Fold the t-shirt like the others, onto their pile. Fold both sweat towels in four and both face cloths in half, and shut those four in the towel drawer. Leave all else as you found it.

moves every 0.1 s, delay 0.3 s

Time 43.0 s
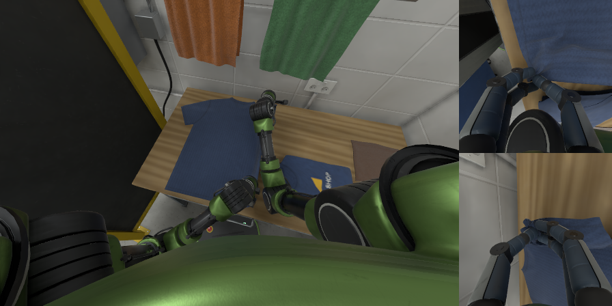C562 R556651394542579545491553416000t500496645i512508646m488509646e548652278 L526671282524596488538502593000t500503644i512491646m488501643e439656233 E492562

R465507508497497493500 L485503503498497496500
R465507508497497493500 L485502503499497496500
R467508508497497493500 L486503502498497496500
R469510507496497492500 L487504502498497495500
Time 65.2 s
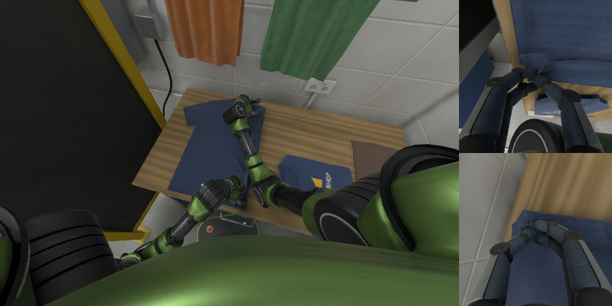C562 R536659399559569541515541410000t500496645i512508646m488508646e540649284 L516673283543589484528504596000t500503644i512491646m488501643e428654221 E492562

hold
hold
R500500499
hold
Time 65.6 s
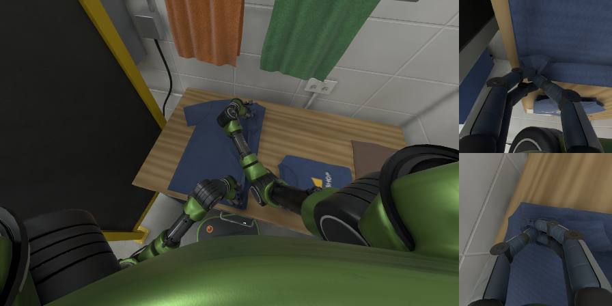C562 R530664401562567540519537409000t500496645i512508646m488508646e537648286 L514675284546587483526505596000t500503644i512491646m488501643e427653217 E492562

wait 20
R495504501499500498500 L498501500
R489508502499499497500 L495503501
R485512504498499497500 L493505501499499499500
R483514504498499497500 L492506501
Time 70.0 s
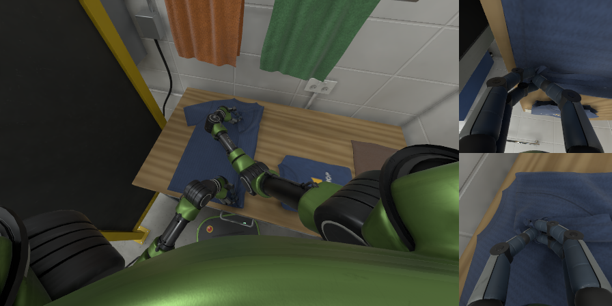C562 R514680405567563538525530408000t500496645i512508646m488508646e527641295 L506681285549585482524507597000t500503644i512491646m488501643e426650209 E492562

R500498500t500512491i500491494m500491495 L500500499t500489492i500510494m500499498
Rt500487499i500511499m500511500 L499500499500500499500t500514500i500490500m500480503
R499497500t500475501i500521501m500520501 L499499499t500526502i500480501m500472504
Rt500472501i500523501m500522501 L498499499t500528502i500478501m500474504
R499497500501501500500t500481501i500516501 Lt500520501i500484501
Rt500493500i500506500m500506500 L499499499t500507500i500494500
R500497500 L499499499
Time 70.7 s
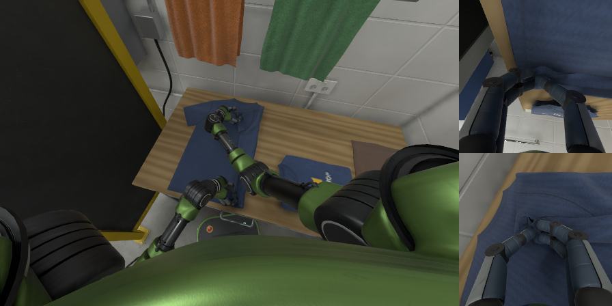C562 R514679405567563539525530408011t500487644i512515645m488515646e527641295 L506681285550585482524507597010t500513644i512485646m488487645e426650209 E492562

Rt500501500i500499500 Li500501500
Lt500499500
hold
hold
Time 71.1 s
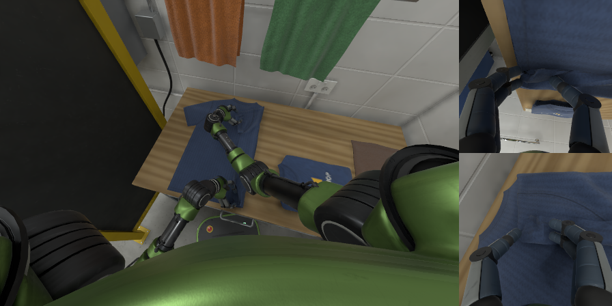C562 R514679405567563538524530408044t500469645i512530647m488529647e526640295 L506681285550585482524507597043t500531645i512470647m488471647e426650208 E492562

R494491497 L495489501499500500500
R488483495500499501500 L489478502
R485476492501500503500 L483471503500501501500
R488474488502501505500 L481471504502501503500
R493473484503504509500 L480473504503501506500
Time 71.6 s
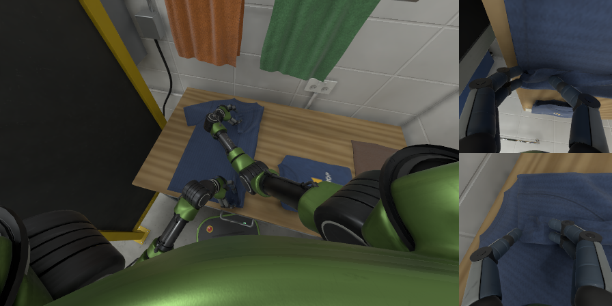C562 R514678405568563538524530408043t500469645i512529646m488529647e526640295 L505681285550585482524507597042t500530645i512471647m488471647e427650208 E492562

R497472480504506514500 L480475505505501508500
R501473476505507517500 L480477506506501509500
R504473473506507518500 L481480506506501509500
R509473469507508518500 L485485505505501508500
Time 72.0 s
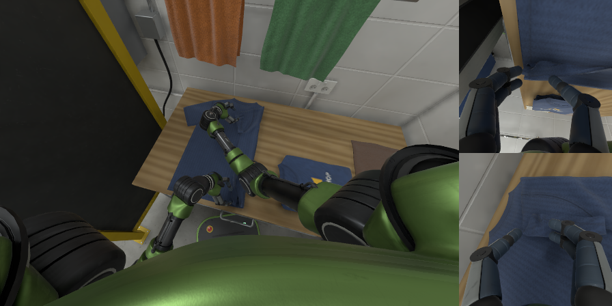C562 R509671403565565539522533408043t500469645i512529646m488529647e526641293 L500672287548586482524507597042t500530645i512471647m488471647e430651208 E492562

R511474467506508517500
R510481474504506513500 L496496501
hold
hold
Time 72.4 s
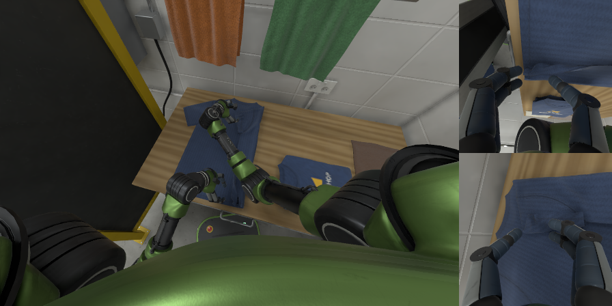C562 R510662395554574539508542409043t500469645i512529646m488529647e529645287 L493666289540591487525503597042t500530645i512471647m488471647e432651209 E492562

hold
hold
hold
B500501497
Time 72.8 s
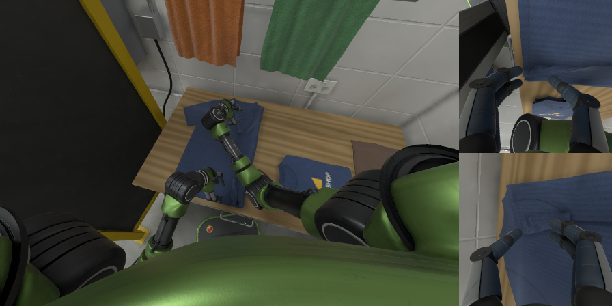C562 R512658389548579539498545411043t500469645i512529646m488529647e532648283 L492665289538592488525502597042t500530645i512471647m488471647e432652210 E492562

B500506490
B500514479
R499499499 B501522467
B501529456
B502535446
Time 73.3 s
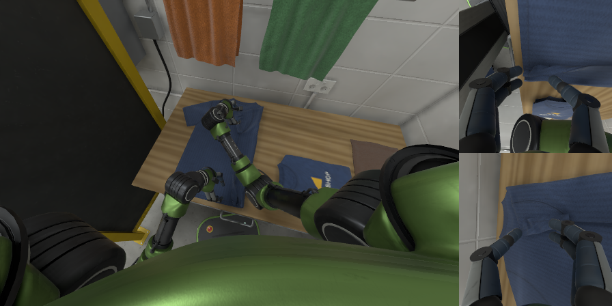C562 R511658389548579539498545411043t500469645i512529646m488529647e531648283 L491665289537592488525502597042t500530645i512471647m488471647e430652210 E492562

B502540438
B503544431
B503547426
B504549422
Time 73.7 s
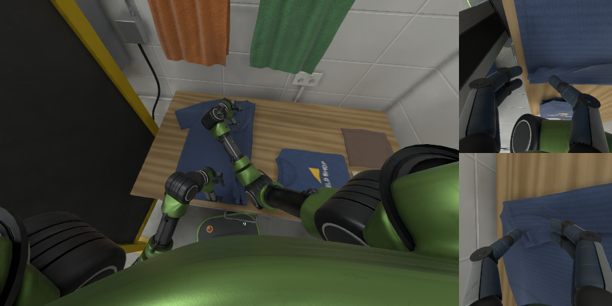C562 R512658389548579539498545411043t500469645i512529646m488529647e532648284 L492665289538592488525502597042t500530645i512471647m488471647e432652210 E492562

B504550421
B504551421
B503550422
B503547425
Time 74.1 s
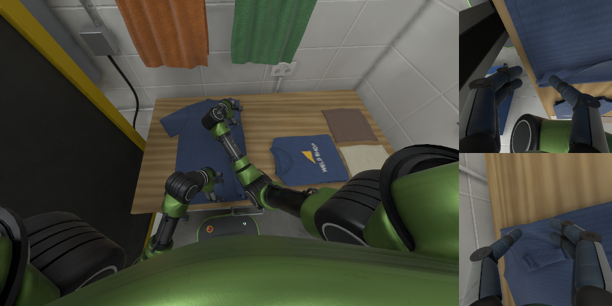C562 R512658389548579539498545411043t500469645i512529646m488529647e531648283 L492665290538592488525502597042t500530645i512471647m488471647e429652212 E492562

B503544431
B502540438
B502534446
B501528456
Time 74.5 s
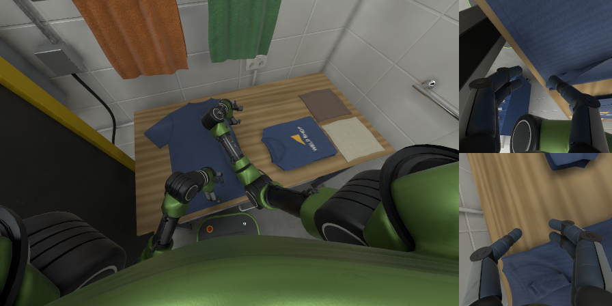C562 R512658389548579539498545411043t500469645i512529646m488529647e532648283 L492665290538592488525502597042t500530645i512471647m488471647e430652212 E492562

B501522466
B500515477
B500507489
hold
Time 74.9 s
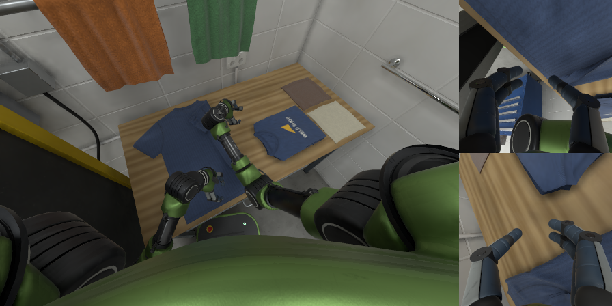C562 R512658389548579539498545411043t500469645i512529646m488529647e533648284 L492665290538592488525502597042t500530645i512471647m488471647e433652210 E492562

hold
E504500
E521500
E545500
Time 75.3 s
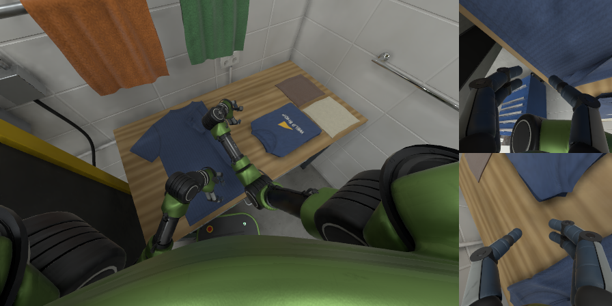C562 R512658389548579539498545411043t500469645i512529646m488529647e532648283 L492665289538592488525502597042t500530645i512471647m488471647e432652210 E492562

E562500
E559500
hold
hold
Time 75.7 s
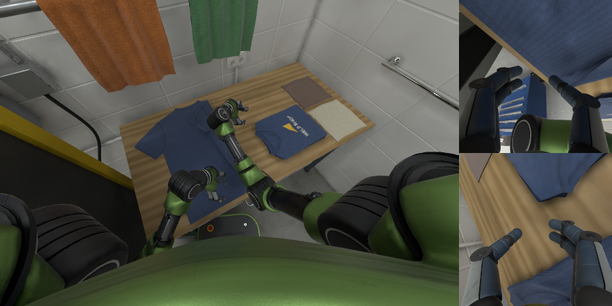C562 R523658387550579535492545411043t500469645i512529646m488529647e536648281 L496665290537592485532502595042t500530645i512471647m488471647e431652215 E496562

hold
hold
hold
hold
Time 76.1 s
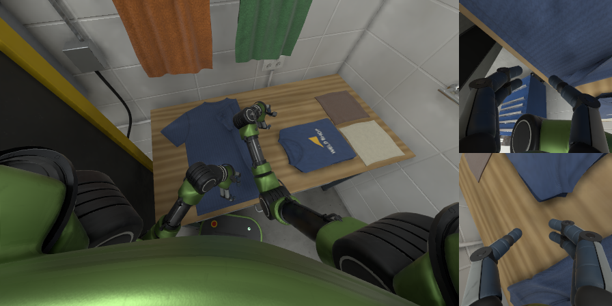C562 R554658380557579525474545415043t500469645i512529646m488529647e545648273 L508665290533592478550502586042t500530645i512471647m488471647e429652230 E508562

hold
Rt500499501i500501501m500501501
Rt500490503i500510503m500510503
Rt500478504i500526504m500525504
Rt500463501i500533501m500533501
Rt500465498i500532498m500532498
Rt500476496i500524496m500524496
Rt500489497
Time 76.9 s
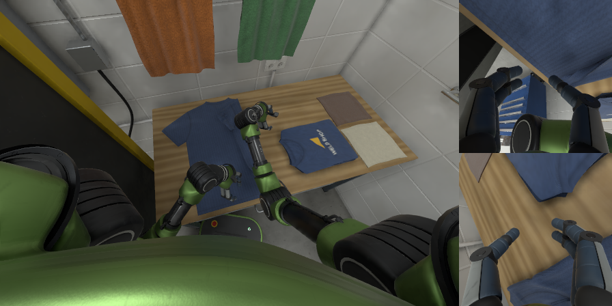C562 R554658380557579524474545415072t500456649i512544651m488544651e545648273 L508665290533592478551502586042t500530645i512471647m488471647e429652230 E508562

hold
Ri500502499
R500499498500500501500t500506500i500494500m500494500 L499500506500498501500t500501500i500498500m500498500
R499499496500499503500t500512500i500488500m500488500 L497502523501494502500
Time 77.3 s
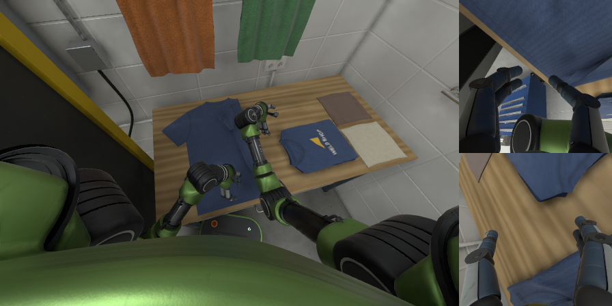C562 R554658380557579524474545415126t500427646i512572647m488572647e545648273 L508665290533592478551502586042t500530645i512471647m488471647e429652230 E508562

R498499494499499505500 L494503540502490503500
R497499491499499506500t500510499i500490499m500490499 L491504552503487504500t500501500
R496499489498498507500t500510499i500490499m500490499 L487504557503485505500
R495499486497497506500t500511500i500489500m500490500 L484504558503485506500
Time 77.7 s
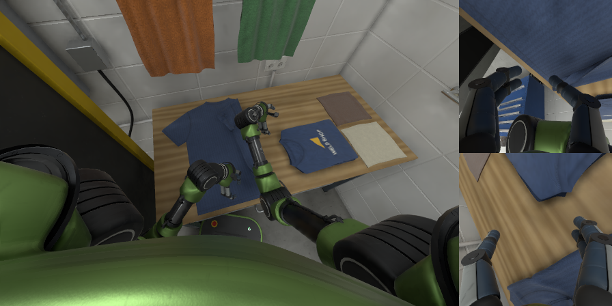C562 R554658379555580524474545414115t500433646i512565647m488565648e545648273 L508665293533592480548503588044t500531645i512470647m488470647e430652231 E508562

R493499483496495506500t500512500i500488500m500489500 L480505557503485506500
R491500480495494505500t500512500i500488500m500488500 L477505556503485506500
R488501476494493506500t500512500i500488500m500489500 L473505554503485506500
R486502472493492505500t500512500i500488500m500488500 L471504553502485506500
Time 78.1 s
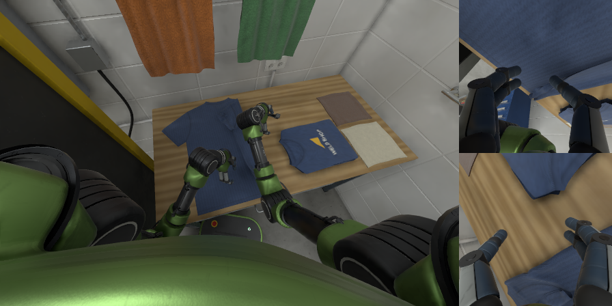C562 R552658375548584524473540412087t500447646i512551647m488552647e546649270 L503667313530595488532502595045t500531645i512469647m488469647e441655239 E508562

R483502469493491506500t500512500i500488500m500488500 L468504552502486506500
R480503465493491506500t500512500i500488500m500488500 L465504550502486506500
R477504462493491506500t500503500i500498500m500498500 L463504548502486506500
R473505458492490506500t500513497i500490498m500490498 L461504545502487506500
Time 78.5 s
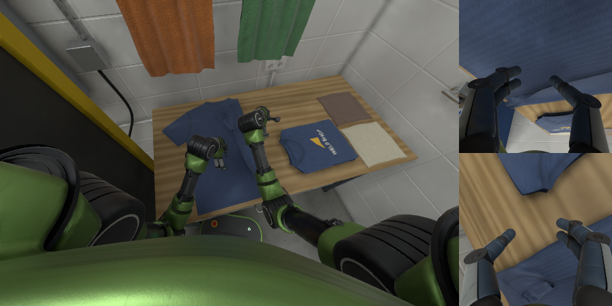C562 R549658369542588522478534409063t500460646i512539647m488540647e547650267 L495668329527596493518502598045t500531645i512469647m488469647e445656245 E508562

R470506456492490506500t500502500i500499500m500499500 L460504543501487506500
R467507455492489506500t500512497i500490498m500490498 L459504540501487505500
R464508453492489506500t500497501i500500501m500500501 L457503538500488505500
R462508452492488507500 L457503535501488505500
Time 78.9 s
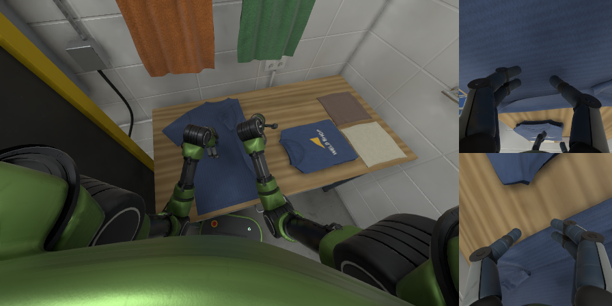C562 R540660355534592519487524404039t500473644i512529646m488529646e548653257 L482670346521598498502501600045t500531645i512469647m488469647e450656256 E508562

R461508451493488507500m500502501 L457503532500489505500
R461508451493488507500 L458503528500489505500
R461508451493489506500 L458503526500490505500
R462507451494489506500 L459502523500490505500
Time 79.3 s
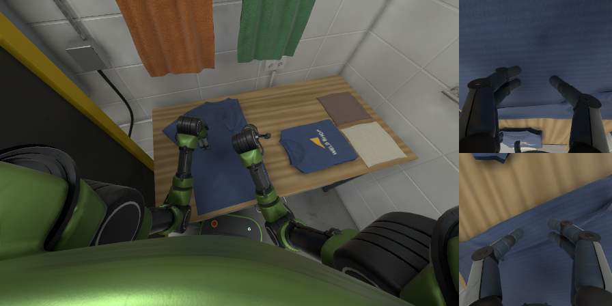C562 R530663342526595515496517402040t500471645i512528647m488528647e550655251 L470671356517599500490501600045t500531645i512469647m488469647e450656262 E508562

R462507451494490505500 L460503521500491504500
R462507451494490505500 L461502520500491504500
R462507451494490505500 L461503518500491504500
R462507451494490505500 L461502516500491504500
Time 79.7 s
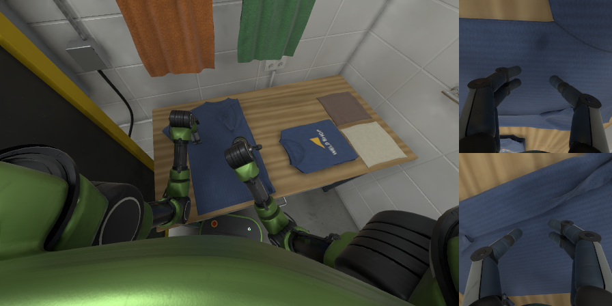C562 R516665326518598512509510401042t500470645i512528647m488529647e553656242 L456673366512599501478501598045t500531645i512469647m488469647e449654270 E508562

R462508452495489505500 L460502514499491504500
R461508451495489505500 L459501511499491504500
R460508451496489504500 L458501510499492504500
R459507450496490504500 L457501507499492504500
